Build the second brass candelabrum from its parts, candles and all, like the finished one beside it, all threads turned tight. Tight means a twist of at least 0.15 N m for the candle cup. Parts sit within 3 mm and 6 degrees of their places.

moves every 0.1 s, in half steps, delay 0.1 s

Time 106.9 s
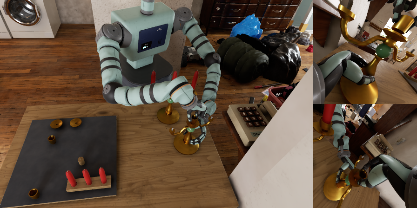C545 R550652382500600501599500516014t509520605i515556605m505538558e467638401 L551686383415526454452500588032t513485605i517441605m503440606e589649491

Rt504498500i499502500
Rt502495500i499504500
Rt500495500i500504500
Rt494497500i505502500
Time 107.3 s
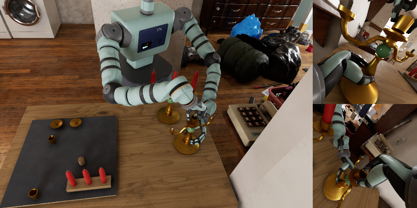C545 R550652382500600501599500516018t513518605i512559605m505538558e467638401 L551686383415526454452499588032t512485605i518441605m503440606e589649491

Rt487502500i512498500
Rt483506500i515494500
Rt487509500i511492500
Rt495509499i504492499
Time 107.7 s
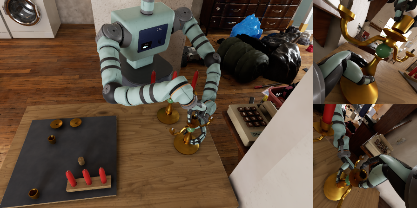C545 R550652382499600501599500516016t499518605i525557606m505538558e467638401 L551686383415526454452499588032t512485605i518441605m503440606e589649491

Rt504511500i498490499
Rt508511500i495490498
Rt509506500i495493498 Lt502479495m501508497
Rt508505500i495494498
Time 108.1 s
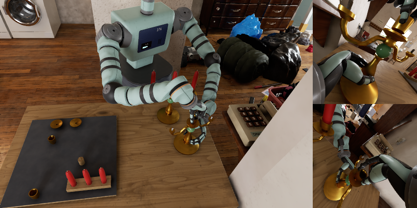C545 R550652383500600501599500516005t498526605i527550605m505538558e467638401 L551686383415526454452499588032t512485605i518441605m503440606e589649491

Rt509504500i494494498
Rt509504499i493494497
Rt510504499i492495497
Rt511505498i492494497
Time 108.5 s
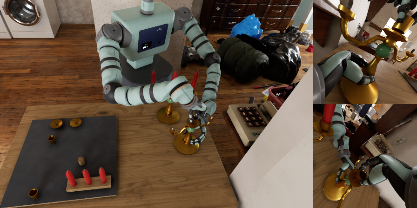C545 R550652383500600501599500516009t501524605i523553606m505538558e467638401 L551686383415526454452499588032t512485605i518441605m504440605e589649491

Rt511506498i493493497
Rt510508498i494492498
Rt509509498
Rt504499500i497501500
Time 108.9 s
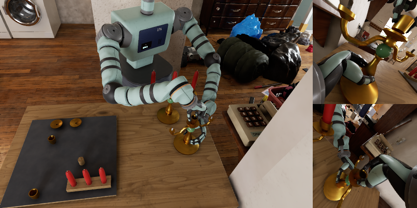C545 R550652382499600501599500516014t511520605i514556605m505538558e467638401 L551686383415526454452499588032t512485605i518441605m504440605e589649491

Rt502496500i499504500
Rt501495500i500504500
Rt496497500i503503500
Rt490500500i510500500
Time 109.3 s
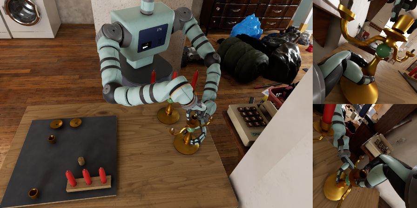C545 R550652382500600501599500516020t513516605i512560606m505538558e467638401 L551686383415526454452499588032t512485605i518441605m504440605e589649491

Rt484505500i515495500
Rt485508499i514493499
Rt492509499i507492499
Rt501510500i500491499
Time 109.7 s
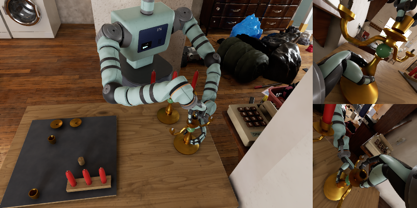C545 R550652382499600501599500516013t497520605i528555605m505538558e467638401 L551686383415526454452499588032t512485605i518441605m504440605e589649491

Rt507510500i495490498
Rt508507501i494492499 Lt503479495
Rt508505500i495493498
Ri494494498
Rt509504499i494494497
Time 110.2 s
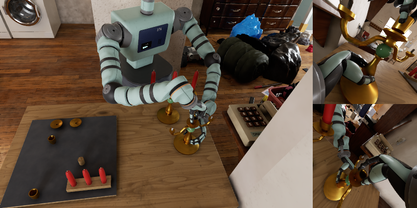C545 R550652382500600501599500516006t499526605i526551606m505538558e467638401 L551686383415526454452499588032t513485605i518441605m504440605e589649491

Rt510504499i493495497
Rt511505498i492495497
Rt512506498i493494497
Rt511507498i493493498
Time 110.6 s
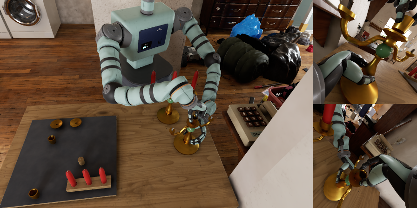C545 R550652382499600501599500516011t503522605i521554605m505538558e467638401 L551686383415526454452499588032t513485605i518441605m504440605e589649491

Rt510508498
Rt505500500i496500500
Rt503498500i499502500
Rt501495500i499504500
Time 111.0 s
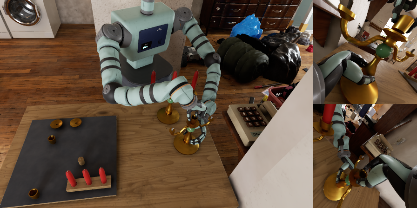C545 R550652382500600501599500516015t512520605i513556605m505538558e467638401 L551686383415526454452499588032t513485605i518441605m504440605e589649491

Rt499496500i501503500
Rt493498500i507501500
Rt486503500i513497500
Rt483507500i515493500
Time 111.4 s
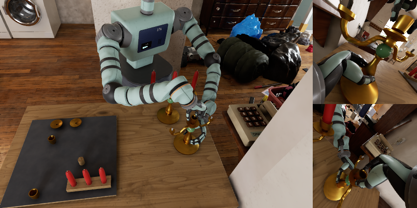C545 R550652382500600501599500516021t511515605i514560605m505538558e467638401 L551686383415526454452499588032t513485605i518441605m504440605e589649491

Rt489509500i510493500
Rt497510500i503492499
Rt505511500i496490498
Rt508510500i494490498
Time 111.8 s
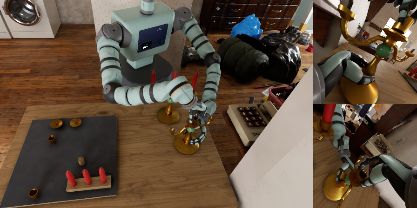C545 R550652382499600501599500516010t496523605i528553605m505538558e467638401 L551686383415526454452499588032t513485605i518441605m504440605e589649491

Rt508506500i495493498
Rt508505500i495494498
Rt509504499i495494497
Rt510504499i494495497
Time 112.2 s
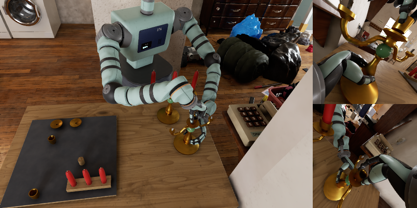C545 R550652382500600501599500516006t499526605i526551605m505538558e467638401 L551686383415526454452499588032t513485605i518441605m504440605e589649491

Rt511504499i493495498
Rt511505499i492495498
Rt511507499i492494498
Rt510508498
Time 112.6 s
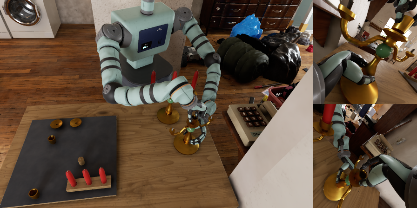C545 R550652382500600501599500516012t505521605i520554606m505538558e467638401 L551686383415526454452499588032t513485605i518441605m504440605e589649491

Rt509509498
Rt505499500i498501500
Rt503496500i498504500
Rt502496500i499504500
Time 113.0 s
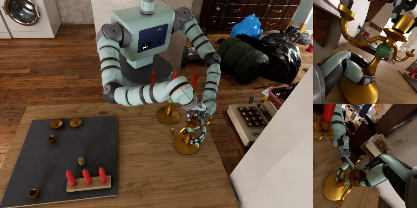C545 R550652382500600501599500516015t512519605i513556605m505538558e467638401 L551686383415526454452499588032t513485605i518441605m504440605e589649491

Rt496497499i504503499
Rt488501500i511499500
R501498503t483506500i515495500
Rt485508499i512493500
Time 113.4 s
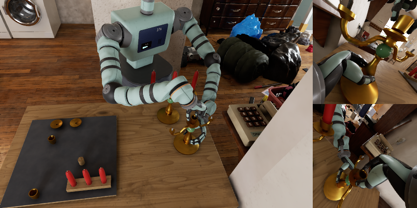C545 R550652382499600501599500516020t509516605i516560605m505538558e467638401 L551686383415526454452499588032t513485605i518441605m504440605e589649491

Rt494509499i506492499
Rt503510500i499490499
Rt508510500i495489498
Rt509506501i495492499
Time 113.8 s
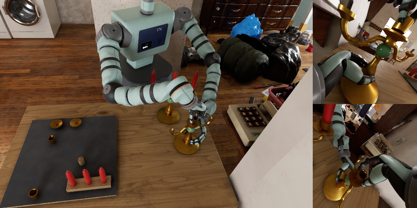C545 R550652382499600501599500516007t497525605i528551605m505538558e467638401 L551686383415526454452499588032t513485605i518441605m504440605e589649491

Rt508505500i495494498
Rt508504500i494495498
Rt509504499i493495497
Rt510505499i493495497
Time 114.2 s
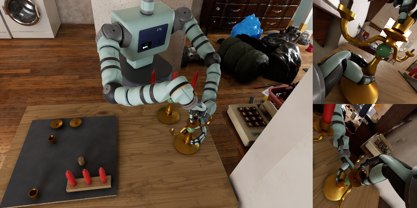C545 R550652382500600501599500516007t500525605i525551605m505538558e467638401 L551686383415526454452499588032t513485605i518441605m504440605e589649491

Rt511505498i493495497
Rt511507498i493494498
Rt511508498i494493498
Rt510509498
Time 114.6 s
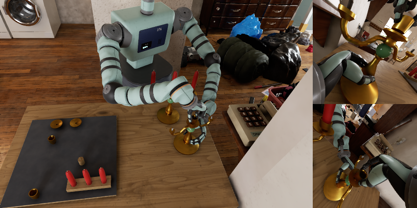C545 R550652382499600501599500516013t506520605i518555605m505538558e467638401 L551686383415526454452499588032t513485605i518441605m504440605e589649491

Rt505500500i497501500
R499496504t503497500i498503500
Rt502496500i498505500
Rt498497500i501504500
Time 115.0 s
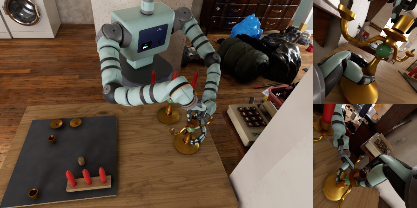C545 R550652382500600501599500516017t512518605i513557606m505538558e467638401 L551686383415526454452499588032t513485605i518441605m504440605e589649491

Rt491499500i508501500
Rt485504500i514496500
Rt484508499i515493500
Rt491509499i509492499
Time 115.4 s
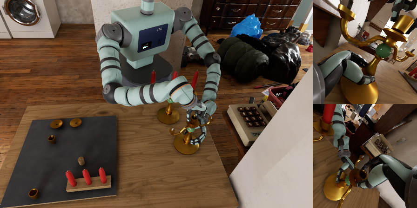C545 R550652382499600501599500516020t505516605i519560606m505538558e467638401 L551686383415526454452499588032t513485605i518441605m504440605e589649491

Rt499510500i502491499
Rt506510500i496490498
Rt508510500i494490498
Rt508505500i495494498
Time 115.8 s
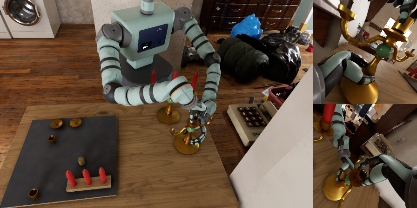C545 R550652382499600501599500516006t498526605i527550605m505538558e467638401 L551686383415526454452499588032t513485605i518441605m504440605e589649491

Rt508504500i494494498
Rt509504500i494495498
Rt509504499i493495497
Rt511505498i493495497
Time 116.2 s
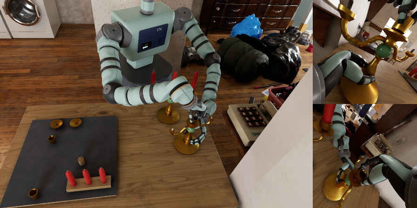C545 R550652382500600501599500516008t500524605i524551606m505538558e467638401 L551686383415526454452499588032t513485605i518441605m504440605e589649491

Rt511506498i493494497
Rt511507498i493493498
Rt510508498
Ri497492498
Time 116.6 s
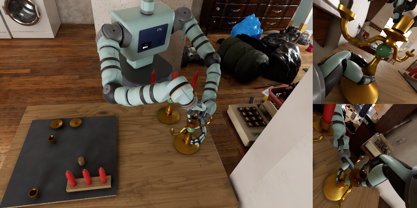C545 R550652382499600501599500516013t508520605i516555605m505538558e467639401 L551686383415526454452499588032t513485605i518441605m504440605e589649491

Rt503498500i498502500
Rt502496500i499505500
Rt500496500
Rt494498500i506503500
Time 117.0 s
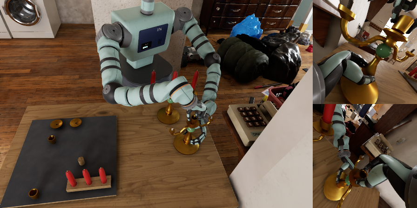C545 R550652382500600501599500516017t513518605i512558605m505538558e467639401 L551686383415526454452499588032t513485605i518441605m504440605e589649491

Rt487502500i512498500
Rt483506500i515493500
Rt487508500i511492500
Rt495509499i504492499
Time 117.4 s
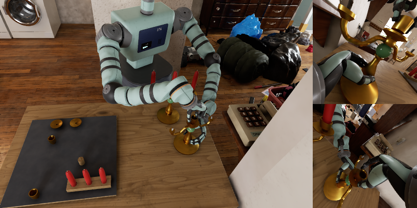C545 R550652382499600501599500516018t502517605i523558606m505538558e467638401 L551686383415526454452499588032t513485605i518441605m504440605e589649491

Rt504511500i498491499
Rt508511500i495490498
Rt509506500i495493498
Ri495494498
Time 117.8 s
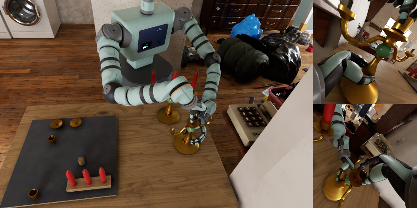C545 R550652382499600501599500516005t498526605i527550605m505538558e467638401 L551686383415526454452499588032t513485605i518441605m504440605e589649491

Rt509504500i494494498
Rt509504499i494495497
Rt510504499i493495497
Rt511505498i493495497
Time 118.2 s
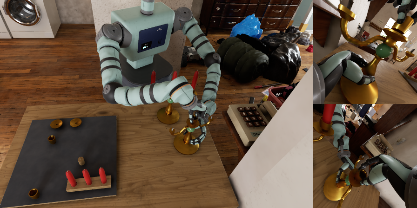C545 R550652382500600501599500516008t501525605i524552606m505538558e467638401 L551686383415526454452499588032t513485605i518441605m504440605e589649491

Rt511506498i493494497
Rt511507498i494493498
hold
Rt505499500i497501500 Lm500507498
